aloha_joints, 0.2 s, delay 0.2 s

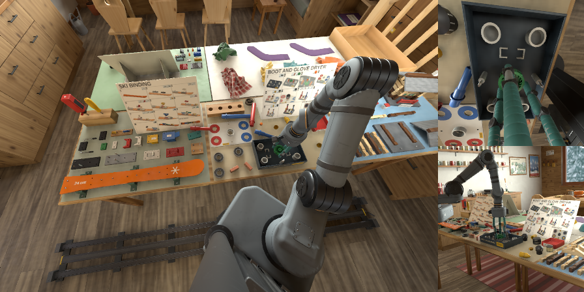R joints -5 -19 43 130 0 8 20, 474 131 55, 0 0 -100, 1 -100 0, 53. Torso joints 815. Base. Camera -11 205 828, 35 25 -90, 58 -81 0
[-0.084, -0.340, 0.757, 2.272, 0.006, 0.131, 0.345, 0.42, 0.815, 0.000, 0.000, 0.000]

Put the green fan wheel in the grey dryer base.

[-0.083, -0.341, 0.774, 2.263, 0.013, 0.122, 0.341, 0.31, 0.815, 0.000, 0.000, 0.000]
